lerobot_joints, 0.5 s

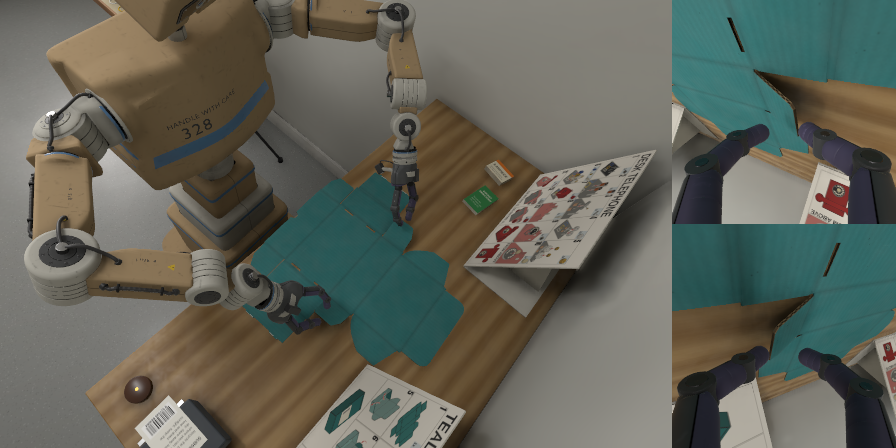R joints 105 35 -115 90 -31 -2 57, 577 -162 894, 51 43 -74, -13 89 43, 25, tips 0 -21 146, 0 21 147. L joints 97 38 -103 90 -39 -5 52, 578 170 893, 51 -43 -74, 12 89 -43, 25, tips 0 21 146, 0 -21 147. Torso joints 427. Base. Camera 694 -359 1755, -24 40 -88, 76 64 8
{"right_j1.pos": 104.5, "right_j2.pos": 35.2, "right_j3.pos": -115.2, "right_j4.pos": 90.4, "right_j5.pos": -31.1, "right_j6.pos": -2.2, "right_j7.pos": 56.9, "right_grip.pos": 20, "right_thumb_x.pos": 0.0, "right_thumb_y.pos": -21.3, "right_thumb_z.pos": 146.2, "right_index_x.pos": 0.0, "right_index_y.pos": 20.6, "right_index_z.pos": 146.7, "left_j1.pos": 97.4, "left_j2.pos": 38.2, "left_j3.pos": -102.7, "left_j4.pos": 89.9, "left_j5.pos": -39.2, "left_j6.pos": -5.2, "left_j7.pos": 51.5, "left_grip.pos": 20, "left_thumb_x.pos": 0.0, "left_thumb_y.pos": 21.2, "left_thumb_z.pos": 145.8, "left_index_x.pos": 0.0, "left_index_y.pos": -20.8, "left_index_z.pos": 146.8, "t1.pos": 427.0, "forward.pos": 0.0, "left.pos": 0.0, "turn_left.pos": 0.0}

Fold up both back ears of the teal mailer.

{"right_j1.pos": 104.3, "right_j2.pos": 33.3, "right_j3.pos": -114.2, "right_j4.pos": 90.1, "right_j5.pos": -32.1, "right_j6.pos": -3.2, "right_j7.pos": 58.2, "right_grip.pos": 20, "right_thumb_x.pos": 0.0, "right_thumb_y.pos": -21.5, "right_thumb_z.pos": 146.2, "right_index_x.pos": 0.0, "right_index_y.pos": 20.9, "right_index_z.pos": 146.5, "left_j1.pos": 97.2, "left_j2.pos": 36.2, "left_j3.pos": -102.0, "left_j4.pos": 89.5, "left_j5.pos": -40.0, "left_j6.pos": -6.3, "left_j7.pos": 52.8, "left_grip.pos": 20, "left_thumb_x.pos": 0.0, "left_thumb_y.pos": 20.9, "left_thumb_z.pos": 146.0, "left_index_x.pos": 0.0, "left_index_y.pos": -21.4, "left_index_z.pos": 147.0, "t1.pos": 427.0, "forward.pos": 0.1, "left.pos": 0.0, "turn_left.pos": 0.0}
